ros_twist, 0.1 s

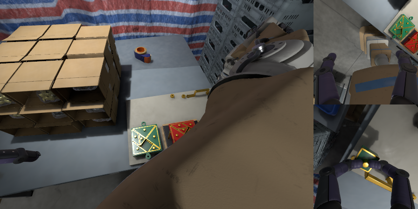R 126 -719 72, 0 0 -100, 10 99 0, 8, tips 0 -13 129, 0 11 130. L 254 127 503, 0 0 -100, 0 -100 0, 126, tips 0 75 146, 0 -74 147. Base. Head -48 56. Camera 62 -57 729, 37 -41 -83, -74 -67 0

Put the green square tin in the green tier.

right_twist: {linear: {x: 0.028, y: 0.131, z: 0.087}, angular: {x: -0.03, y: -0.01, z: 0.22}}
right_gripper: {position: 0.000}
right_thumb: {thumb_x: 0.000, thumb_y: 0.000, thumb_z: 0.000}
right_index: {index_x: 0.000, index_y: 0.000, index_z: 0.000}
left_twist: {linear: {x: -0.003, y: 0.004, z: 0.001}, angular: {x: 0.00, y: 0.00, z: 0.00}}
left_gripper: {position: 0.126}
left_thumb: {thumb_x: 0.000, thumb_y: 0.000, thumb_z: 0.000}
left_index: {index_x: 0.000, index_y: 0.000, index_z: 0.000}
cmd_vel: {linear: {x: 0.000, y: 0.000}, angular: {z: 0.00}}
head: {pan: 0.00, tilt: 0.00}
